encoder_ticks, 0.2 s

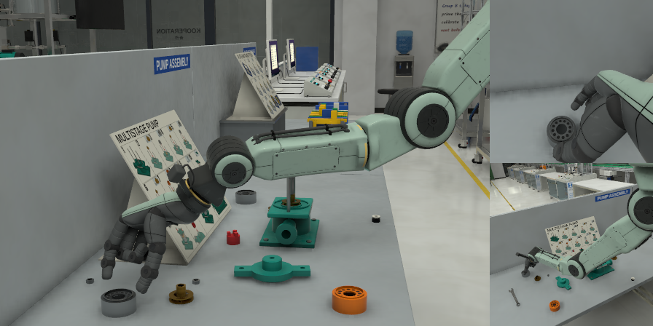R joints -22 37 50 -19 -43 70, 816 284 56, 24 43 -87, 87 -49 0, 46, tips 19 12 149, 19 101 150, 8 53 90, -13 48 80. Torso joints 746. Base. Camera 432 1219 448, 18 -96 -20, -98 -18 -1
1797,2464,2612,1833,1560,2846,46,19,12,149,19,101,150,8,53,90,-13,48,80,746,0,0,2048

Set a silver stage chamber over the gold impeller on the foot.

1791,2491,2536,1806,1604,2882,45,19,12,149,19,101,150,8,52,90,-13,48,80,745,0,0,2048
